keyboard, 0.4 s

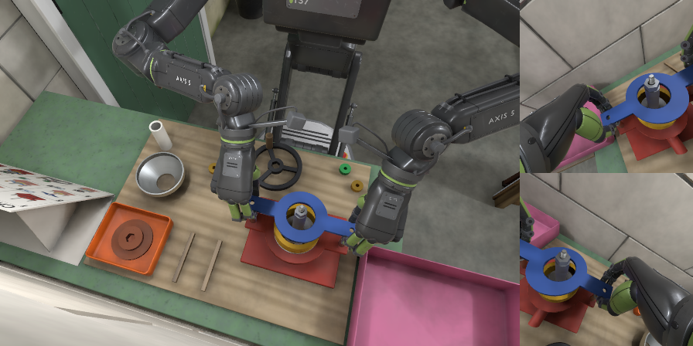R -35 606 248, 16 99 -5, -29 0 -96, 25, tips 15 26 124, 24 66 125, 7 66 125, -10 43 56, -22 42 51. L 155 610 190, -16 99 5, 27 0 96, 25, tips 15 -25 124, 23 -65 125, 6 -66 125, -10 -43 56, -22 -41 51. Base. Camera 787, -3 89 46, 100 3 0

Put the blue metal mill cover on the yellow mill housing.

R> f8 x15 L> d1 f8 x15 thumb 1 0 0 middle -1 1 -1
